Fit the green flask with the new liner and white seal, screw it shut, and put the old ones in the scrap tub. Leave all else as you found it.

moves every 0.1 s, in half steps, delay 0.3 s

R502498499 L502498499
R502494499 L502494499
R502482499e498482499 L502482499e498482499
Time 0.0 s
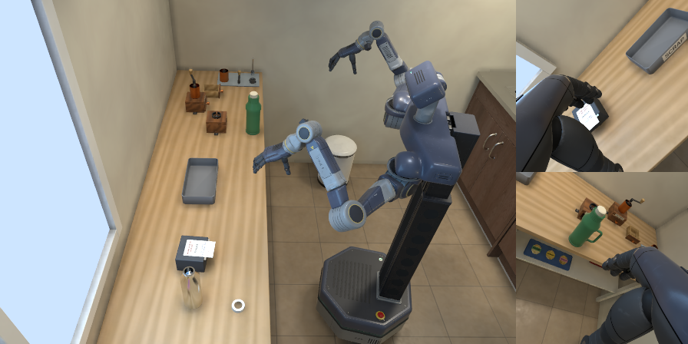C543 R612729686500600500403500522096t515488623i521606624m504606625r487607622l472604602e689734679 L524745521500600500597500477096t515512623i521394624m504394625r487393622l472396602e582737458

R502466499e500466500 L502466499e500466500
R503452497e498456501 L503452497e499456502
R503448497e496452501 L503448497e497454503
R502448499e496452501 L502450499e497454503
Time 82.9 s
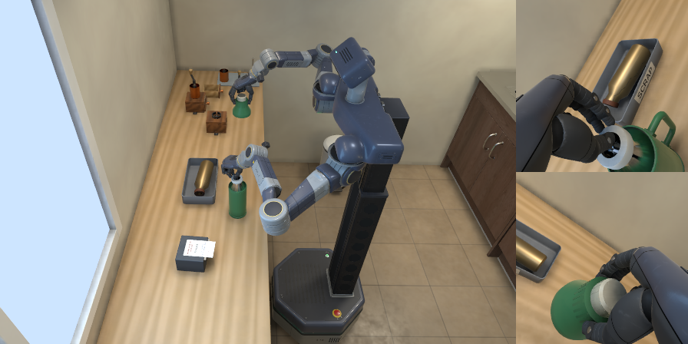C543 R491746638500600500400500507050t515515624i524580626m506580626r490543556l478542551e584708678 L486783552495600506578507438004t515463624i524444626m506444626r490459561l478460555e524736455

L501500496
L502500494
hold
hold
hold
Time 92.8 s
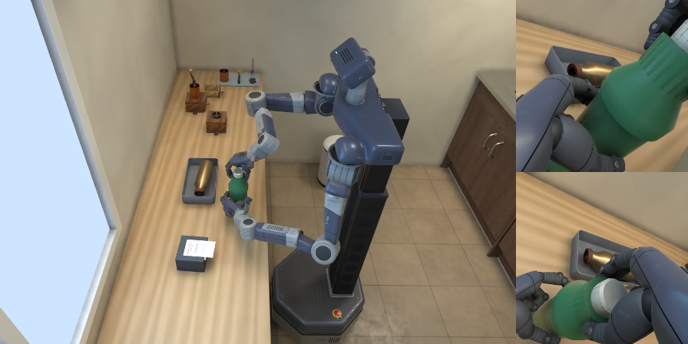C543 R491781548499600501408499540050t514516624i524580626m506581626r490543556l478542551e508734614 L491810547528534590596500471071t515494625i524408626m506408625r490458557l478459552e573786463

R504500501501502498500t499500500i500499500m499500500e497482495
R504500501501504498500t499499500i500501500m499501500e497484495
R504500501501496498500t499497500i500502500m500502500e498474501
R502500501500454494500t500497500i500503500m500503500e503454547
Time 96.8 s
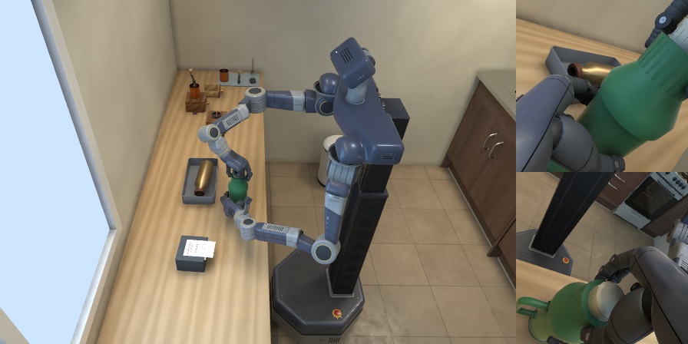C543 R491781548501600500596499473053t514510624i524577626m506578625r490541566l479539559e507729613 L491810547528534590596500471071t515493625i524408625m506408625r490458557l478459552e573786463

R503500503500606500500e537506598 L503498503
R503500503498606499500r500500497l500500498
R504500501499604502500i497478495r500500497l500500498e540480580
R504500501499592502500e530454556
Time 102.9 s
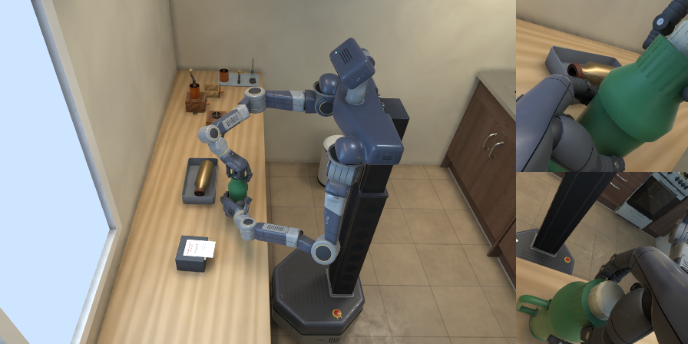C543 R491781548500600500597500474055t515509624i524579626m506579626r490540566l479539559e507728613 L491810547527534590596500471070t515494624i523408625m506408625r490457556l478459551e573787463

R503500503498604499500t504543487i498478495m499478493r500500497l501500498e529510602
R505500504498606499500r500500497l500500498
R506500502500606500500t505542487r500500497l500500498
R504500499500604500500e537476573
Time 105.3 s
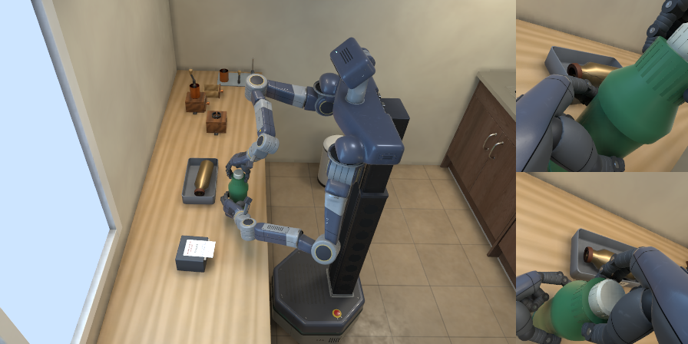C543 R491782548499600499409500541050t515514624i524578625m505578625r490542556l478542551e507714613 L491810547528534590596500471071t515494624i524408625m506408625r490457556l478459551e573786463

R504498499500502500500t500499500i500501500m500501500r500499500
R504498501500496500500t500498500i500502500m500502500r500499500
R502500501500458494500t500497500i500503500m500503500
R502500501497416489500t500492500i500507500m500507500r500500502l500499501e520486585
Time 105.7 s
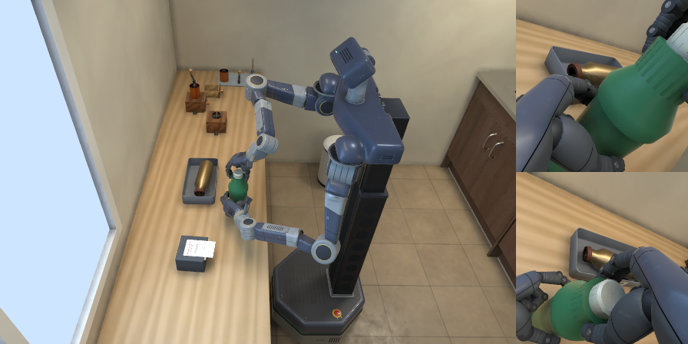C543 R491782548500600500409500541051t515513624i524579625m505579625r490542556l478542551e507714613 L491810547528534590596500471071t515494624i523408625m506408625r490457556l478459551e573786463

R501498502498398487500t500492500i500511500m501511500r500501504l501498505
R501498502501398488500t500495500i499508500r500499505l500499504e531494590
R500498500502404492500t500499500i499501500m501502500l500499503e528488568
R500498500502410494500m500498500r500499505l500500502e524484546
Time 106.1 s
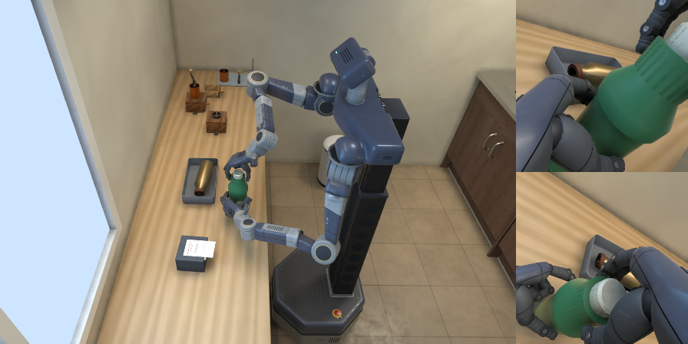C543 R491782548505600500401505511061t515508624i524584625m505584626r490541556l478541551e509713622 L491810547527534590596500471071t515494624i523408625m506408625r490457556l478459551e573787463

R500498500502414494500
R500498500501418496500r500501503l501500502
R502498501500418500500r500500502
R504500499499416502500t501501500l500500502
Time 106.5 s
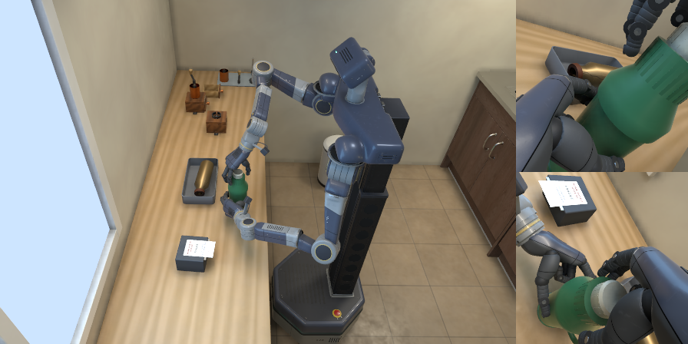C543 R491782548510599508420512442071t514504624i523590625m506590626r490540562l478540556e515710637 L491810547527534590596500471071t515494624i523408625m506408625r490457556l478459551e573786463

R504500501498416501500l500500502e497540495
R504500501496410501500
R504500501496404501500e484544468
R503500503492400498500
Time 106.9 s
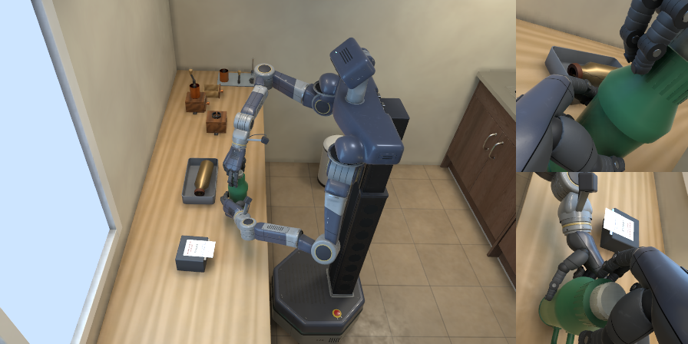C543 R491782548504599513469514406070t515504624i523589625m506589626r490540565l479540558e516718641 L491810547527534590596500471071t515494624i523408625m506408625r490457556l478459551e573787463

R501498502491398495500e476534439
R501500502490398493500
R501500502490398491500e471504411
R502498501493420494500
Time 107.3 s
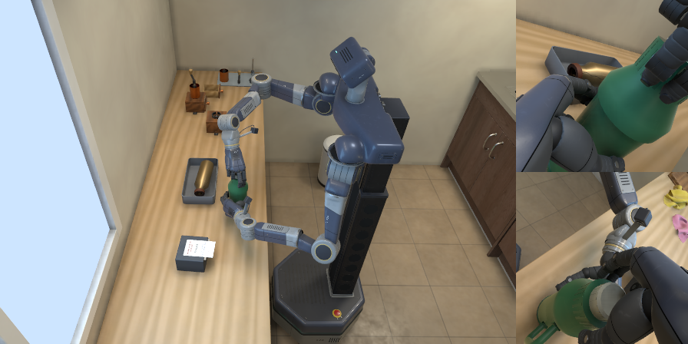C543 R491782548497600509539509408070t515505624i523589625m506589626r490540566l478540559e514727635 L491810547527534590596500471071t515494624i523408625m506408625r490457556l478459551e573786463

R502496501499462498500
R503498503500490500500
R503500503
hold
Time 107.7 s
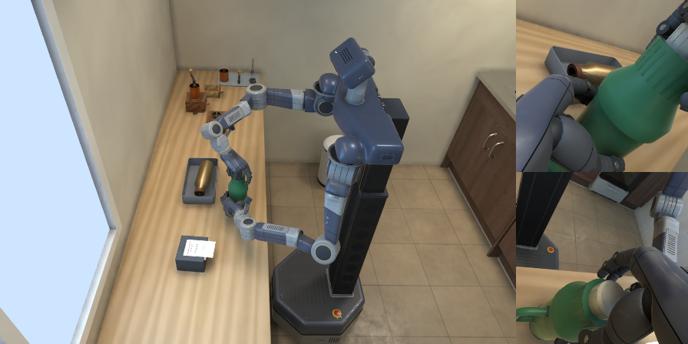C543 R491782548500600500590500456070t515505624i523589625m506589626r490540566l478540559e508729619 L491810547528534590596500471071t515494624i523408625m506408625r490457556l478459551e573787463

hold
R502500501500502500500t500504500i500496500m500496500
R502500501500504500500t500505500i500495500m500495500
Rt500505500i500495500m500495500
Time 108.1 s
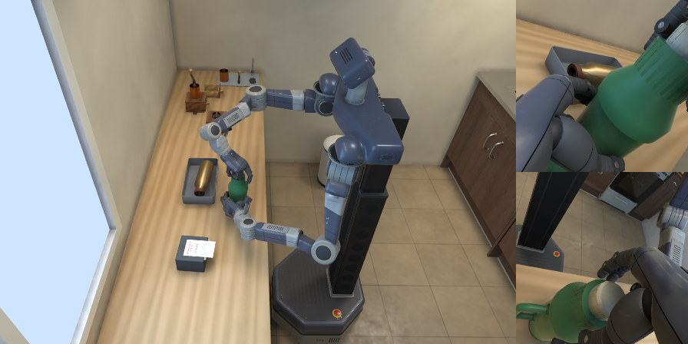C543 R491782548500600500591499460070t515505624i523589625m506589626r490540566l478540559e508729618 L491810547527534590596500471071t515494624i523408625m506408625r490457556l478459551e573787463

R501498502500504500500t500505500i500495500m500495500
Rt500505500i500495500m500495500
R504498501499502502500t500499500i500495500m500495500
R504498501499504502500i500495500m500495500
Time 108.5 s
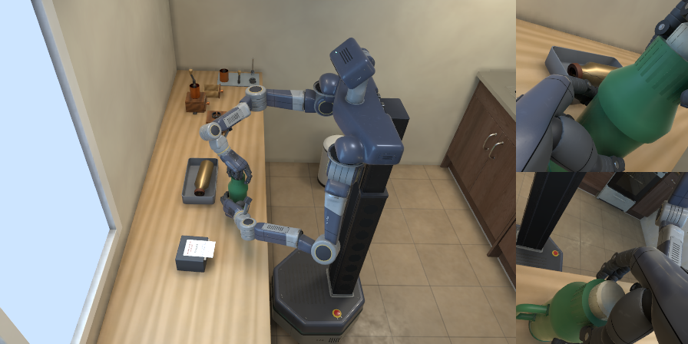C543 R491782548501600500591499458060t515509624i523584625m506584626r490540566l478540559e508729618 L491810547527534590596500471071t515494624i523408625m506408625r490457556l478459551e573787463

R504498501500504500500i500495500m500494500
Ri501500500m500498500
R501500502500510500500t501517499i500494499m500494498r500500499l501500499
R499500502502544501500t502533495i499487498m500487496r500500497l501500498
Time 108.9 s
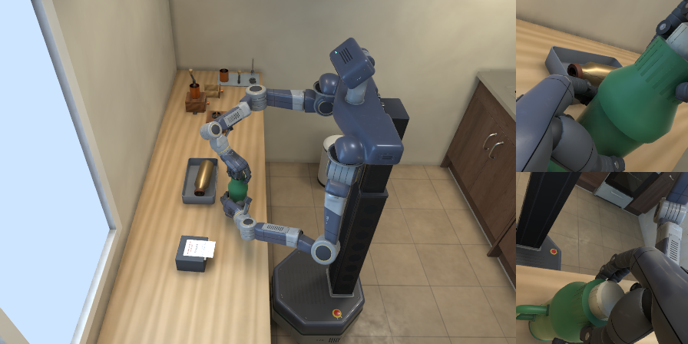C543 R491782548500600500589500455055t515509624i523579625m506579626r490540566l478540559e509729619 L491810547527534590596500471070t515494624i523408625m506408625r490457556l478459551e573787463

R501500502502578501500t504543489i498480496m500480493l501500497e523508573
R503500503500592500500i498479495r500500497e531498588
R503500503498596501500t504542488i497477495m499477493r500500497l500500498
R503500503499596502500t505542488r500500497l500500498
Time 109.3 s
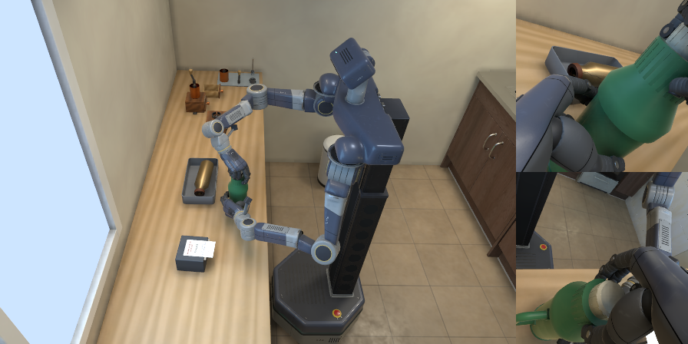C543 R491782548500600501577500436051t514512624i524578625m506578625r490540564l479540558e510730623 L491810547528534590596500471070t515494624i523408625m506408625r490457556l478459551e573787463

R504500501500594500500r500500497l500500498e533470561
R502500501498584499500e521436541
R504500501498572499500r500501497l500501498
R504500501500566500500
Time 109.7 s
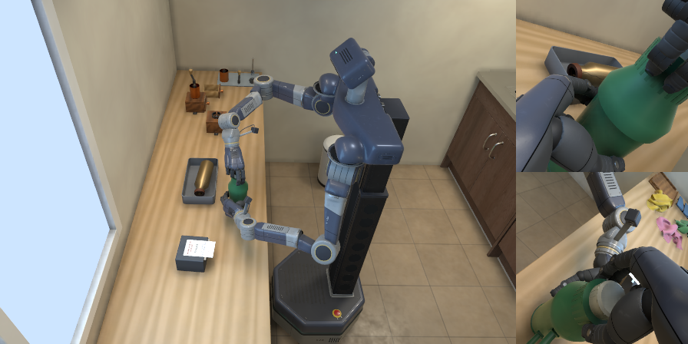C543 R491782548500600501515501401050t514512625i524577625m505577625r490540561l479540555e517729641 L491810547528534590596500471070t515494624i523408625m506408625r490457556l478459551e573787463

R504500501502564501500e501458498
R504502501502564501500r500501499l500501498
R504502501502564501500
R504502501502570501500
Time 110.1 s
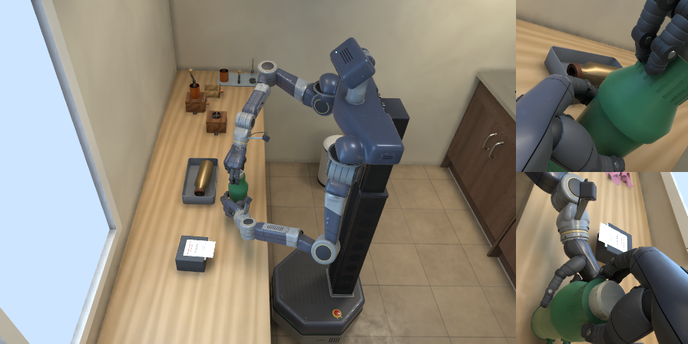C543 R491782548500600500461500408050t515512625i524577625m505577625r490541558l478541553e520715647 L491810547528534590596500471070t515494624i523408625m506408625r490457556l478459551e573787463

R504502501500576500500r499501499
R504502499500584500500e466514438
R504502499502594501500
R504500499502592501500e462514408
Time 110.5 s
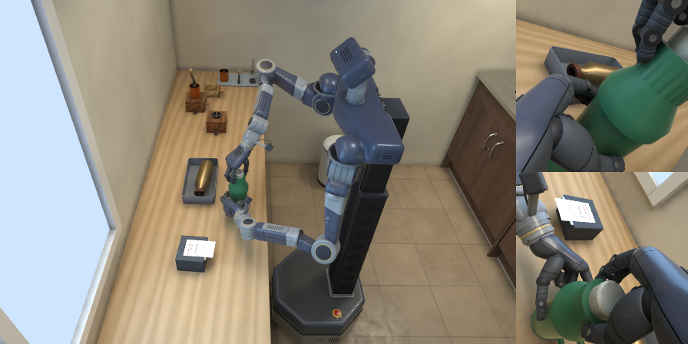C543 R491782548500600500421500439050t515512625i524577625m505577625r490541557l478541551e518712643 L491810547528534590596500471070t515494624i524408625m506408625r490457556l478459551e573786463

R504500501502580501500
R504500501502564499500
R505500504502550499500t511542488m499477492r500501499e488508449
R505500504502536499500
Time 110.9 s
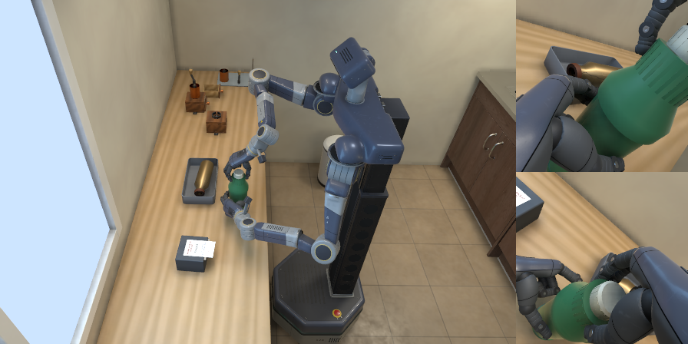C543 R491782548499600499400499500050t510513624i524577625m506578626r490542556l478542551e511715628 L491810547528534590595500470070t514494624i524408625m506408625r490457556l478459551e573786463

Rt516542488m499475492
Rt518542488
Rt519542487m499475491
hold
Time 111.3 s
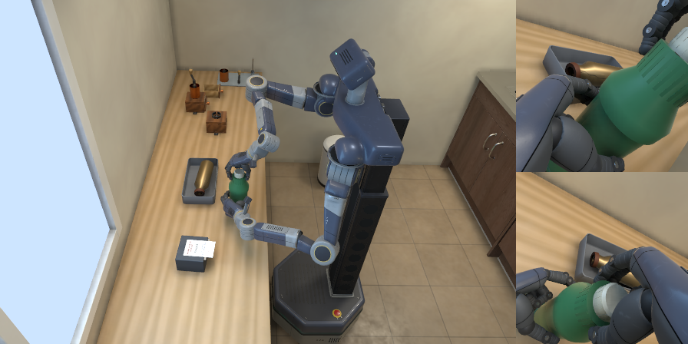C543 R491782548499600500405500531049t505513624i525575625m507579626r490543556l478542551e508717617 L491810547529534589595500469070t514494624i524408625m506408625r490457556l478459551e573787463

Rt512525496i497489497m498485496 Lt502476497i499512500m500512499
Rt499502500i500499500m499498500 L501500498500494500500t500498500i500501500m500501500
R503502503501502498500t498499500i500501500m500501500 L501500498500492500500t500501500i500499500m500499500
R503502503501500498500t499498500i500503500m500503500 L501500498500492500500t500502500i500497500m499497500
R503500503500498500500t500498500i500504500m500504500 L502500501500494500500t500502500i500496500m500496500
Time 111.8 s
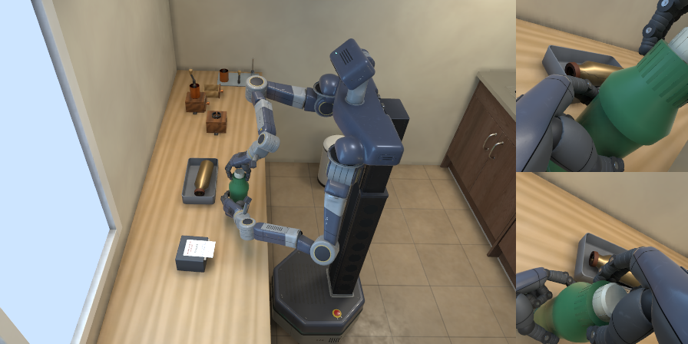C543 R491782548499600500405500531050t508512624i525575625m508579626r490543556l478542551e508717616 L491810547529534589595500469071t514494624i524408625m507408625r490457556l478459551e572787463

R501500502500498500500t502494500i500507500m500506500r500499502l500499501 L501498502500494500500t500507500i500493500m500493500r500501502l500500502
R501492502t505489500i499515500m499515499r500499504l500499504 L502494499t501515499i500489499m500489500r500503503
R502476501t506489500i498519499r500498507l500499503 L499490487499500502500t501512499i499492499r500502506l501502505
R503450503t506493500i498512499m499506499l501499505 L494480471499502502500t501506499m500496499r500501504l500501503
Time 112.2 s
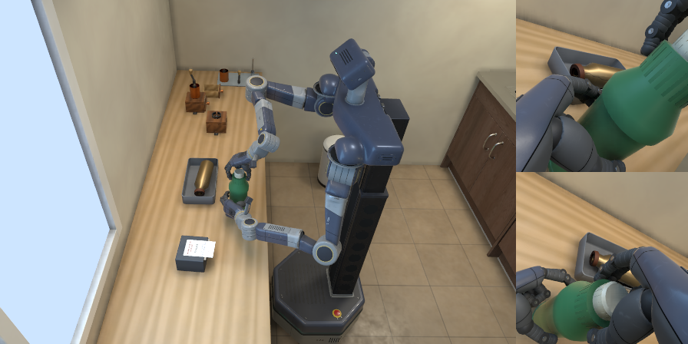C543 R491782548500600500404500530057t506509624i525580625m508583626r490543556l478542551e508718617 L491810547525534591596500474079t514498624i524404625m507404626r490457556l478459551e574788463

R505422505500496500500t504498500i499502500m499500500r500500502e507456512 L487468451500504500500i499502500m500501499r500500503e486476475
R510410517500486500500r500500502l500500503e514448533 L483458435t500499501i500502501m500502500r500500502l500500502e483470466
R517418534500470500500r500500502l500500502e525456565 L480452430500502500500r500500502e483470464
R523430550500454500500i500499500r500499503e539470596 L480444430500502500500r500500502e482470462
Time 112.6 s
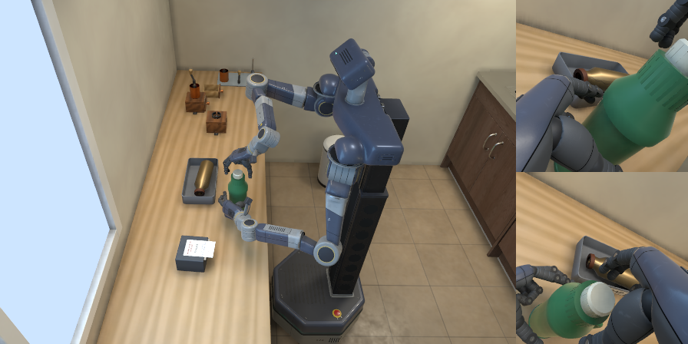C543 R491775549500600500404500529083t513498624i524598625m507596625r490541562l478540556e508715617 L489807542525534591596500474096t515511623i524395624m507395625r490460562l478460556e575787462

R528438562500444500500i500499500r500500502l501500501e555484620 L480436432500504500500r500500502l501500502e478466460
R529446566500440500500l501500501e570502626 L479430434r500500502e477464462
R528450564500438500500r500500501 L481424436e479462463
R525458553500446500500l500499501 L485432444r500500501l500501501e484464468
